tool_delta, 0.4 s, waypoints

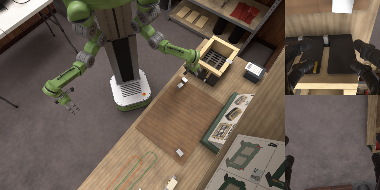R -541 1149 437, 0 100 0, 69 0 -72, 126, tips 18 -74 147, 18 74 147, -18 74 147, -18 -74 147. L 337 1142 687, 24 95 19, -70 4 71, 59, tips 18 38 146, 18 -37 146, -18 -38 147, -18 38 147. Base. Camera 1305, -3 92 40, 100 3 0

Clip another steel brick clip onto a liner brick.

R500500500500500500500 L545518561496499502499t500500500i500500500m500500500r500499500 B500500500
